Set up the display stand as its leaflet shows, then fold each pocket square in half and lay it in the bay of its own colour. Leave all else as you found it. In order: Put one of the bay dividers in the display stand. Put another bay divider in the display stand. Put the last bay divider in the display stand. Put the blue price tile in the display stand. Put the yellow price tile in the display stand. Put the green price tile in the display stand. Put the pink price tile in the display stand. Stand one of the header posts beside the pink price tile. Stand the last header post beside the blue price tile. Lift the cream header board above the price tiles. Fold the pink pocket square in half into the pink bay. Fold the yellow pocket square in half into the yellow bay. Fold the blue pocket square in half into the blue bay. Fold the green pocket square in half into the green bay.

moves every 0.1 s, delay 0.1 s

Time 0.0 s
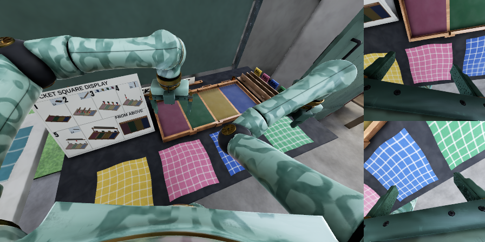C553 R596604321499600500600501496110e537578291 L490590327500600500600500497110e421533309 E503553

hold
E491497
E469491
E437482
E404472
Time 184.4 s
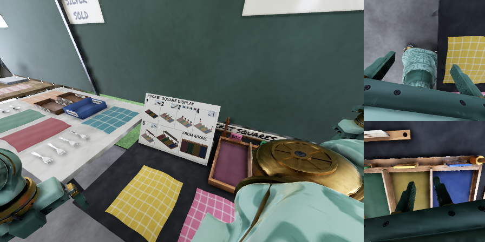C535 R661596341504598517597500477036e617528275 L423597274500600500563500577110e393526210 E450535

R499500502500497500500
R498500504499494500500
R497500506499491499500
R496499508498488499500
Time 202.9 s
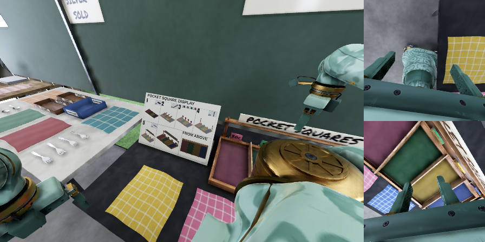C535 R609571341501600500581499558050e618535272 L423597274500600500563500577110e393526210 E450535

R489501496500507501500e500506500
R494500498e500502501
Re500500501
hold
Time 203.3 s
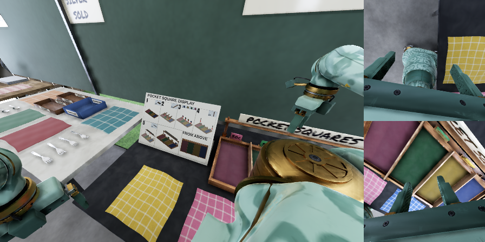C535 R604571339500600500587500549050e618538272 L423597274500600500563500577110e393526210 E450535

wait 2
R500499500
R499499500 B500500499
R498500501 B500500498
R497500502 B500500497
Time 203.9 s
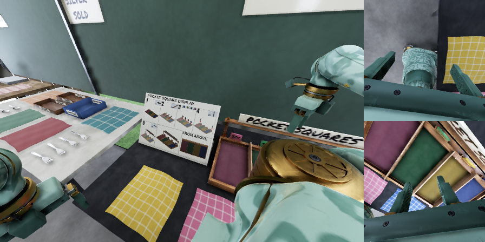C535 R604571339500600500587500549050e618538272 L423597274500600500563500577110e393526210 E450535

R497500503500499500500 B499500496
R496499503 B499500495
R495499503500499500500 B499501494
R494500504500499500500 B500501494
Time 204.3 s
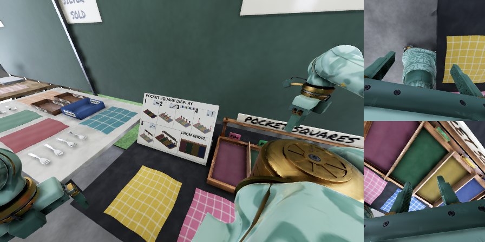C535 R602571341500600500587500550050e619537273 L423597274500600500563500577110e393526210 E450535

R493500505500499500500 B500500493
R493500506500498500500 B499500492
R493500506500498500500e500502509 B499501491
R492499505500498500500e500503509 B499501491
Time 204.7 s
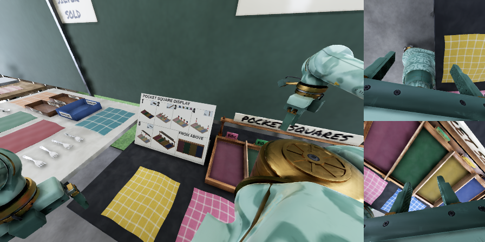C535 R599571343500600500586500552050e618536276 L423597273500600500563500577110e393526210 E450535

R489499506500498500500 B499501490
R489500508500498500500 B499501489
R489500508500498500500 B499500488
R488499508500497500500 B499500487
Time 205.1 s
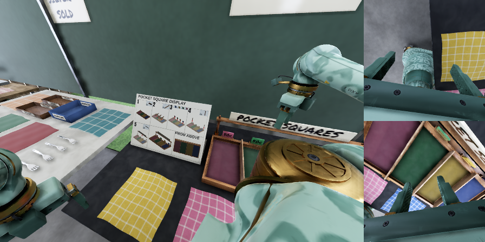C535 R595571346500600500584500554050e618536281 L423597274500600500563500577110e393526210 E450535

R488499508500497500500 B498501486
R487500508500497500500 B498501486
R486499508501497500500e498502513 B499501486
R485499509501497500500e497502515 B499501485
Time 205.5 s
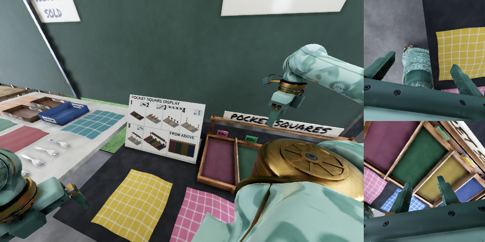C535 R589571350501600499582500558050e617535286 L423597274500600500563500577110e393526210 E450535

R483500510500497501500e497500515 B498501484
R483500509500497501500e496499516 B498501483
R483499509500496500500e496499516 B498501482
R482499510500496500500e495499517 B498501482
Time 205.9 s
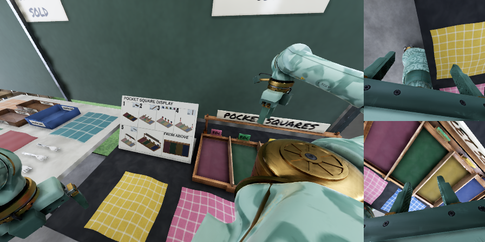C535 R583571353500600500579500561050e616535292 L423597274500600500563500577110e393526211 E450535

R481500510500497500500e494498518 B498501482
R481500509500496500500e494498517 B498501481
R480499509500496500500e493500519 B498501480
R479499510501496500500 B498502480
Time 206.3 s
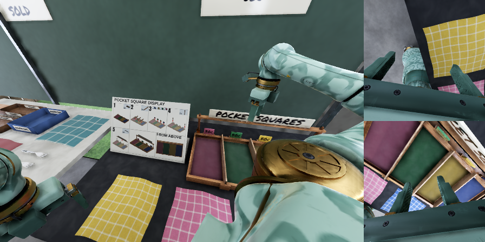C535 R575571358500600500576500565050e614534300 L423597274500600500563500577110e393525211 E450535

R478500510501496500500 B498502479
R478500509500496500500 B498501479
R477499509500496501500 B498501478
R477500509500495501500 B498501478
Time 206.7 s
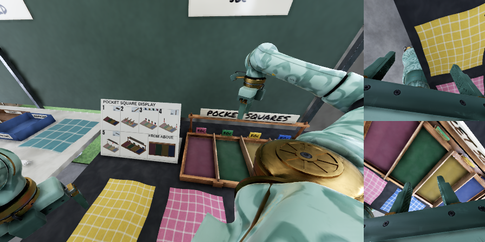C535 R565571362501600500571499570050e610534309 L423597274500600500563500577110e393526211 E450535

R476499508500495500500 B498502477
R475499508500496500500e486505522 B498502477
R474499508501496500500 B497501477
R475500508501495500500 B497501477
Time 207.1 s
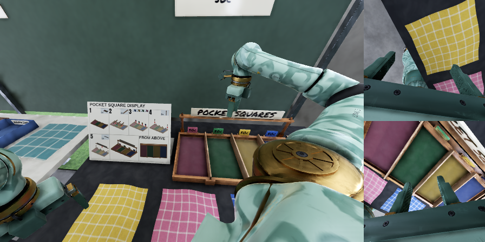C535 R553571366500600499566500575050e604534318 L423597274500600500563500577110e393526210 E450535

R475500508500495500500 B498502476
R473499507500495500500 B498502476
R472499506500495501500 B498501476
R473500506500495501500 B497501476
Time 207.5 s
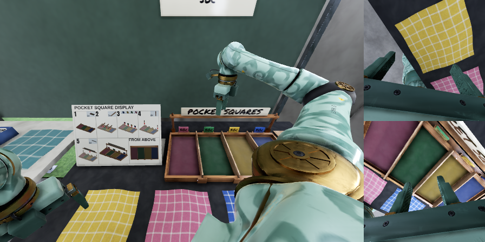C535 R543571370501600500561500579050e597536327 L423597274500600500563500577110e393525211 E450535

R473500506501496500500 B497502475
R472499505501495500500 B497502475
R471499504500495500500 B498501475
R472500504500495500500 B498501475
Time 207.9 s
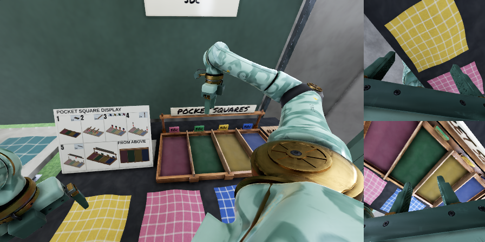C535 R530571372500600500554500584050e587540336 L423597274500600500563500577110e393525210 E450535

R472499505500495500500 B498502475
R472498503500495500500 B497502475
R471499501501495501500 B497502475
R471499502501495501500 B497501475
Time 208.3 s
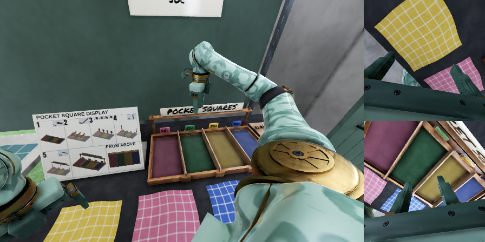C535 R517571374501600499547500588050e575545343 L423597273500600500563500577110e393525210 E450535

R471500502500495500500 B498501475
R471500501500495500500 B498502475
R471499500501495500500 B498502475
R472498499501495500500 B497501475
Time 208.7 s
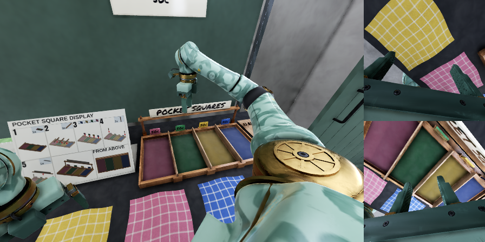C535 R504572375500600499540501591050e563546348 L423597273500600500563500577110e393525210 E450535

R473499499500495500500 B497501475
R473499499500495501500 B497502476
R472499498500495501500 B498502476
R472499497501496500500 B498502476
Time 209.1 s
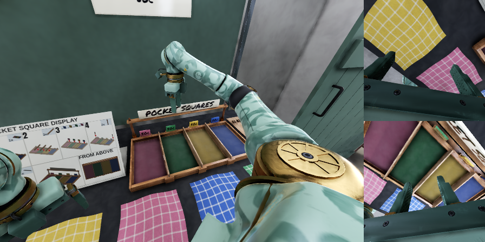C535 R493571375501600499534500594050e553547350 L423597273500600500563500577110e393525211 E450535

R473499497501496500500 B498501477
R474499496500495500500 B498501477
R475499496500495500500e474504500 B497501477
R475499496501496500500 B497502477
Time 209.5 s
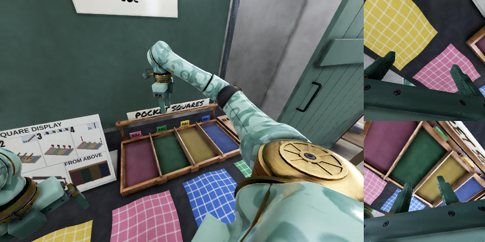C535 R480571373500600500527500596050e541546351 L423597273500600500563500577110e393525210 E450535

R475499495500496501500 B498502478
R476499495500496501500 B498501478
R476500495501496500500 B498501479
R477499495501496500500 B498501479
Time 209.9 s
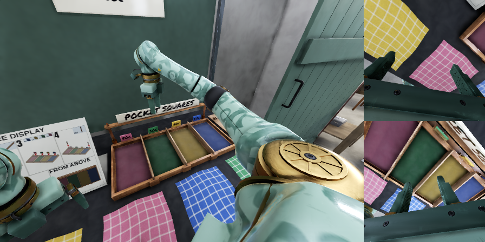C535 R469571372500600500521500598050e530547351 L423597274500600500563500577110e393525210 E450535

R478499494500496500500 B498501480
R478499494500496500500 B498501480
R479499494500496500500 B498502481
R480499494500496501500 B498502482
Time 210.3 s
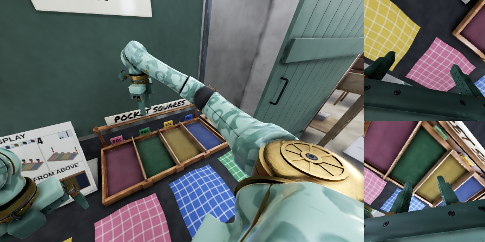C535 R459571369501600500514500599050e520547349 L423597273500600500563500577110e393525210 E450535

R481499493501496501500 B498501482
R482499494501497500500 B498501482
R483499495500497500500 B498501483
R482499493500497500500 B499501484
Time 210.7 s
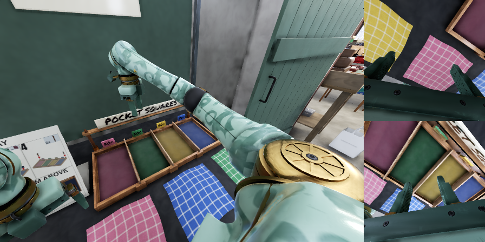C535 R450571367500600500509500600050e511547346 L423597273500600500563500577110e393525210 E450535

R483499493500497500500 B499501485
R484500494500497500500 B498501485
R485499494500497501500 B498501486
R487499494501497501500 B499501486
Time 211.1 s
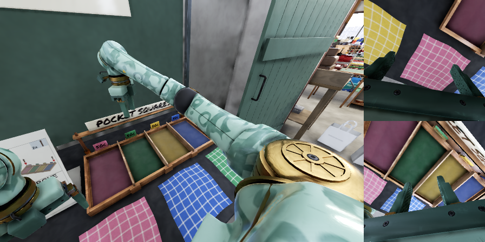C535 R443571364501600500504500600050e504546342 L423597273500600500563500577110e394525210 E450535

R487499494501498500500 B499500487
R488500495500498500500 B499500488
R489499494500498500500 B499501489
R490499495500498500500 B499501490
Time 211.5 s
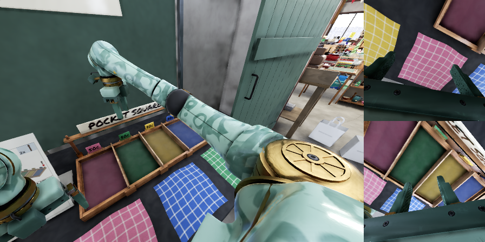C535 R437571362500600500500500600050e498546339 L423597273500600500563500577110e393525210 E450535

R490499495500498500500 B499501491
R491499495501498500500 B499500491
R492499496501498500500 B499500492
R493499497 B499500493
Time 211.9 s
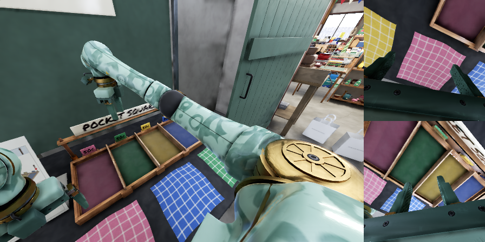C535 R432571360500600500497500600050e493545335 L423597273500600500563500577110e393525210 E450535

R494499496500499500500 B499501493
R495499496500499500500 B499501494
R496499497 B500500495
R496499498500499500500 B500500496
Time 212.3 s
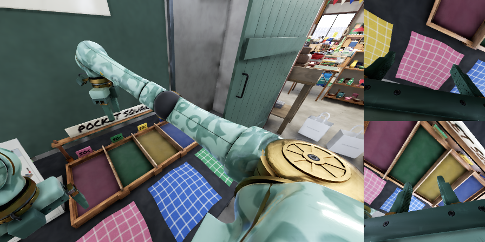C535 R429571359501600500495500600050e490545333 L423597273500600500563500577110e393525210 E450535

R497500499
B500500498
R499499498
hold
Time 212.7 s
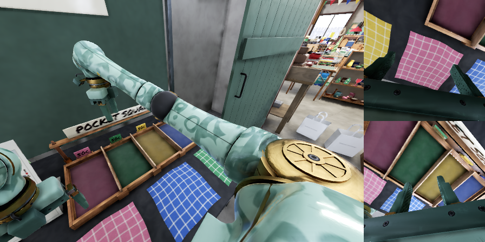C535 R428571358501600500494500600050e488544332 L423597274500600500563500577110e393525210 E450535

hold
hold
E503501
E521506
E551514
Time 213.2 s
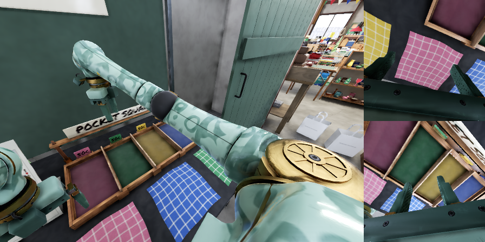C535 R428571358501600500495500600050e489544331 L424597274500600500564500577110e393525211 E450535

E584524
E610531
E619534
E610531
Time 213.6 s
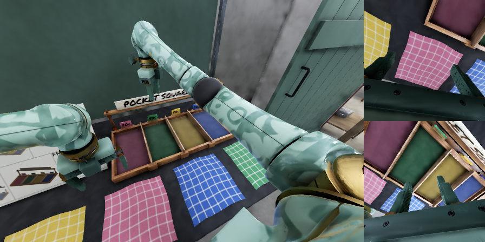C541 R479569376501600500531500595050e526542330 L445595299500600500587500549110e394523251 E471541

E584524
E550514
hold
hold
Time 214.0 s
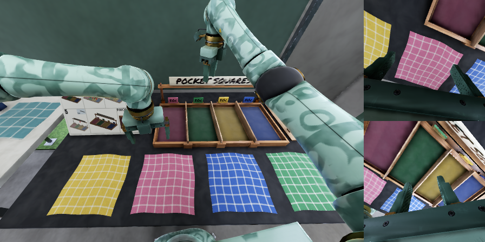C547 R531567376500600500562500579050e559540316 L472593315500600500599500517110e408521287 E491547

hold
hold
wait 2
B498500500
B488501500
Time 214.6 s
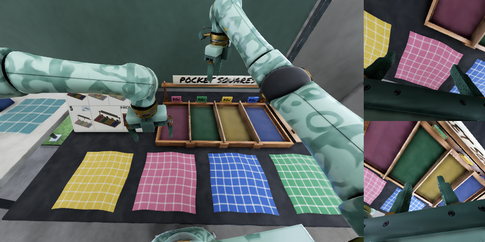C547 R533567375500600500563500578050e560540315 L474593315500600500599500515110e409521288 E492547

B474503499
B465504499
B467504499
B480502500
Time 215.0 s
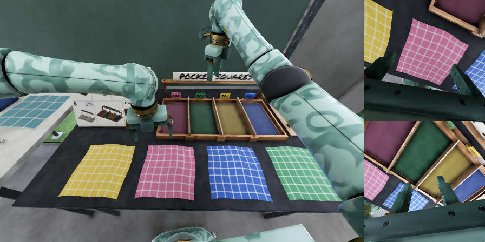C547 R533566375500600500563500578050e560540318 L474592316500600500599500515110e409521291 E492547

hold
hold
hold
hold
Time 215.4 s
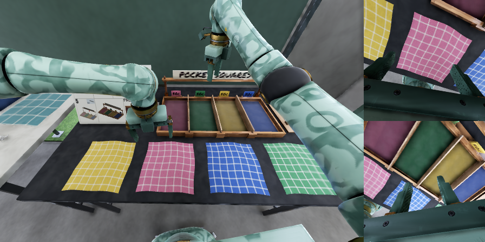C547 R533567375500600499563500578050e560540314 L474593315500600500599500515110e409521288 E492547

hold
hold
L500500500500500500460
R498500497500501500500 L501500498500500500460
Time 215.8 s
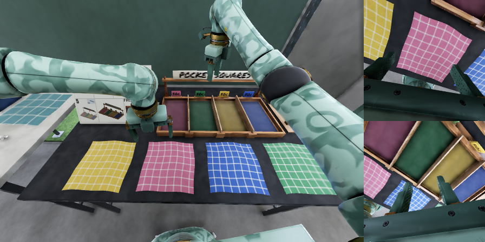C547 R533567375500600500563500578050e560540315 L474593315500600500599500515110e409521288 E492547

R495502494500503500500 L501501496500501500460
R491507491500506500500e510503499 L502503493500502500480
R486510487501508500500e513505500 L503504490500502500500
R481513482501511500500e514504499 L504506487500503500500
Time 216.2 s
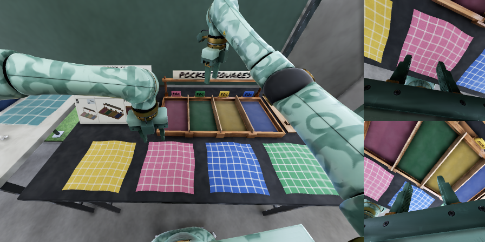C547 R531568373500600499567500575050e562541315 L474593314500600500599500513050e409521289 E492547

R477517478500514501500e513503499 L505507484500504500500
R475519476500515501500e509505499 L506508483500504500500
R474520476500516501500 L506509482500504500500
R473519476500516501500 L506509482500504500500
